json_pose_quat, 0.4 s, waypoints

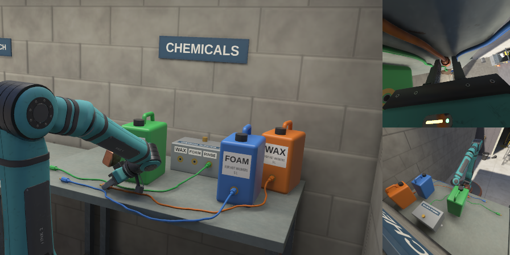R 474 270 17, -20 74 -64, -97 -26 0, 27. Camera -329 -780 520, 76 62 -20, 64 -77 6
{"arm": {"position": [0.474, 0.270, 0.017], "rotation": [0.260, -0.718, 0.551, 0.337], "gripper": 0.027}}

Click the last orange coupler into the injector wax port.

{"arm": {"rotation": [0.261, -0.717, 0.551, 0.337], "gripper": 0.000}}
